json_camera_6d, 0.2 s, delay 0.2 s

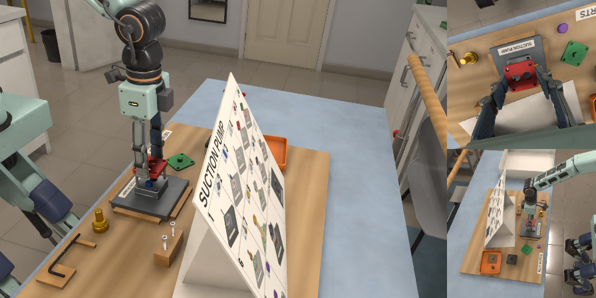R -155 22 779, -6 83 55, 27 -52 81, 57. Base. Camera 569, 6 -84 -54
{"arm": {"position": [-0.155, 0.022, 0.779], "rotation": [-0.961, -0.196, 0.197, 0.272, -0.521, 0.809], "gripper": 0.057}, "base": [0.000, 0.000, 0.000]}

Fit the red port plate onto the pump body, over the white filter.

{"arm": {"position": [-0.157, 0.047, 0.795], "rotation": [-0.961, -0.196, 0.197, 0.272, -0.521, 0.809], "gripper": 0.047}, "base": [0.000, 0.000, 0.000]}
